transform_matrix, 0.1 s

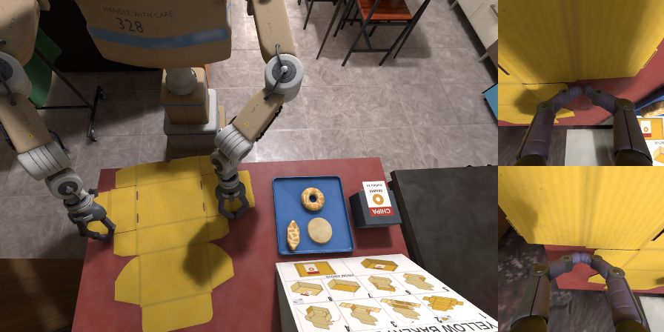R 628 -201 16, 49 6 -87, -13 99 0, 0, tips 0 -7 142, 0 3 144. L 574 204 16, 49 6 -87, -13 99 0, 1, tips 0 12 144, 0 -6 145. Base. Camera 713 211 800, -37 6 -93, 5 100 5
right matrix: -0.860 -0.129 0.494 0.628 -0.112 0.992 0.064 -0.201 -0.498 0.000 -0.867 0.016; gripper: 0.000; thumb: 0.000 -0.007 0.142; index: 0.000 0.003 0.144
left matrix: -0.860 -0.130 0.493 0.574 -0.113 0.992 0.064 0.204 -0.497 -0.001 -0.868 0.016; gripper: 0.001; thumb: 0.000 0.012 0.144; index: 0.000 -0.006 0.145
base: 0.000 0.000 0.000

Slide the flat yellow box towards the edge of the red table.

right matrix: -0.860 -0.129 0.493 0.628 -0.112 0.992 0.064 -0.201 -0.497 0.000 -0.868 0.015; thumb: 0.000 -0.010 0.143; index: 0.000 0.004 0.145
left matrix: -0.861 -0.129 0.493 0.574 -0.113 0.992 0.064 0.204 -0.497 0.000 -0.868 0.013; gripper: 0.000; thumb: 0.000 -0.001 0.138; index: 0.000 0.012 0.134
